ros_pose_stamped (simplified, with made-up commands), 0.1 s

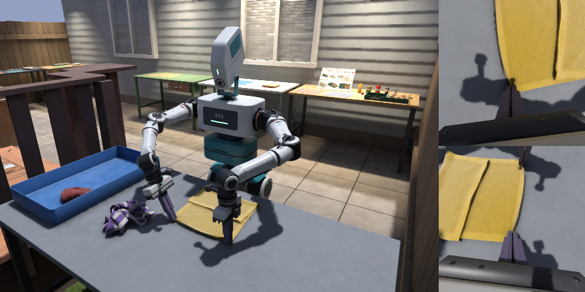R 571 46 18, -8 39 -92, 100 5 -7, 3. L 561 313 15, -6 -1 -100, -100 -5 6, 3. Base. Camera 1315 779 739, -77 -52 -37, -55 83 -1
right_pose: {position: {x: 0.5714, y: 0.0464, z: 0.0179}, orientation: {x: -0.680, y: -0.705, z: -0.113, w: 0.166}}
right_gripper: {position: 0.0027}
left_pose: {position: {x: 0.5609, y: 0.3127, z: 0.0146}, orientation: {x: 0.724, y: -0.689, z: -0.018, w: 0.022}}
left_gripper: {position: 0.0027}
base: {forward: 0.0000, left: 0.0000, turn_left: 0.000}

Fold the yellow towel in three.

right_pose: {position: {x: 0.5714, y: 0.0455, z: 0.0119}, orientation: {x: -0.681, y: -0.705, z: -0.110, w: 0.165}}
right_gripper: {position: 0.0000}
left_pose: {position: {x: 0.5584, y: 0.3141, z: 0.0086}, orientation: {x: 0.724, y: -0.689, z: -0.023, w: 0.025}}
left_gripper: {position: 0.0002}
base: {forward: 0.0000, left: -0.0001, turn_left: 0.000}
